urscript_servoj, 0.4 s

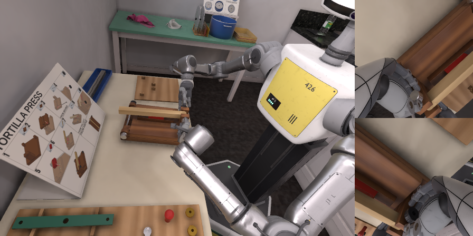R joints -9 49 8 119 -87 80 -53, 414 -250 106, 30 95 -10, -9 -8 -99, 37, tips 14 24 134, 26 77 136, 7 78 135, -11 43 67. L joints 49 28 -55 96 -90 62 -55, 450 -148 107, -37 -93 -9, -13 -5 99, 16, tips 16 -35 134, 25 -67 135, 7 -67 135, -12 -47 60. Torso joints 685. Base. Camera 751 352 663, -34 -65 -68, -93 33 15
servoj([-0.1508, 0.8623, 0.1310, 2.0687, -1.5196, 1.4005, -0.9314]) # right
rq_move(163) # right
set_thumb([0.014, 0.024, 0.134]) # right
set_index([0.026, 0.077, 0.136]) # right
set_middle([0.007, 0.078, 0.135]) # right
set_ring([-0.011, 0.043, 0.067]) # right
servoj([0.8571, 0.4870, -0.9648, 1.6767, -1.5718, 1.0867, -0.9652]) # left
rq_move(215) # left
set_thumb([0.016, -0.035, 0.134]) # left
set_index([0.025, -0.067, 0.135]) # left
set_middle([0.007, -0.067, 0.135]) # left
set_ring([-0.012, -0.047, 0.060]) # left
set_torso([0.685])
set_base([0.000, 0.000, 0.0000])

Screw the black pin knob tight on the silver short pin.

servoj([-0.4355, 0.6255, 0.2358, 2.2515, -1.8360, 0.8828, -1.7050]) # right
rq_move(168) # right
set_thumb([0.014, 0.025, 0.134]) # right
set_index([0.026, 0.076, 0.136]) # right
set_middle([0.007, 0.077, 0.135]) # right
set_ring([-0.011, 0.044, 0.070]) # right
servoj([0.9530, 0.3318, -1.0247, 1.2575, -1.0913, 1.5081, -0.7057]) # left
rq_move(251) # left
set_thumb([0.013, -0.058, 0.125]) # left
set_index([0.024, -0.058, 0.132]) # left
set_middle([0.006, -0.056, 0.130]) # left
set_base([0.000, 0.000, -0.0003])
